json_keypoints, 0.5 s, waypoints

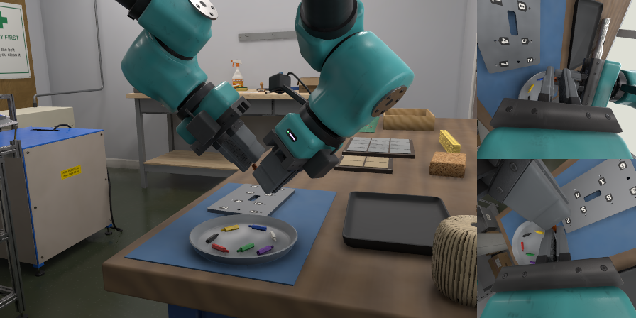R 718 -32 68, -13 67 -73, 98 0 -18, 5. L 725 8 94, 36 -59 -73, 11 -75 66, 13. Camera 249 -349 224, 77 60 -22, 62 -79 -2
{"right": {"points": [733.3, -112.9, 154.9, 705.6, -31.9, 69.8, 730.1, -32.0, 65.4]}, "left": {"points": [682.1, 77.8, 181.6, 727.1, -4.6, 105.1, 723.4, 19.8, 83.6]}}

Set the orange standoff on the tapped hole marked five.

{"right": {"points": [733.3, -112.8, 154.9, 707.8, -31.8, 69.5, 727.9, -31.9, 65.8]}, "left": {"points": [684.6, 73.2, 177.6, 729.0, -4.5, 97.0, 726.7, 10.4, 83.8]}}
